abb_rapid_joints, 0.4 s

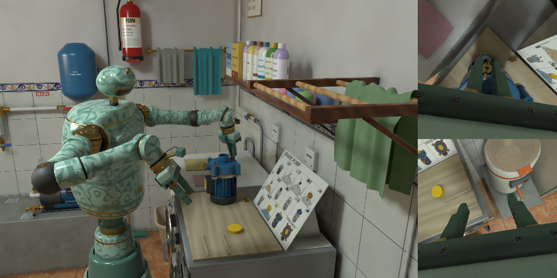R joints 79 83 -61 125 98 -81 -123, 474 -359 295, 61 11 -79, 18 -98 -1, 64. L joints 82 43 -66 98 121 -140 -27, 521 279 230, 15 21 -97, 79 -61 -1, 15. Torso joints 374. Base. Camera 767 -1378 797, -21 94 -28, 98 21 0
T_ROB_R: MoveAbsJ [78.8,83.1,-61.4,124.7,98.4,-80.9,-123.4], vmax, fine, tool0;
T_ROB_R: g_MoveTo 64.2;
T_ROB_L: MoveAbsJ [81.5,43.3,-65.9,98.3,120.7,-140.2,-26.6], vmax, fine, tool0;
T_ROB_L: g_MoveTo 14.8;
Set_torso [374.5];
Set_base [0.0,0.0,0.0];

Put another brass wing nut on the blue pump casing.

T_ROB_L: MoveAbsJ [81.5,43.3,-65.9,98.3,120.6,-140.2,-26.7], vmax, fine, tool0;
T_ROB_L: g_MoveTo 51.8;
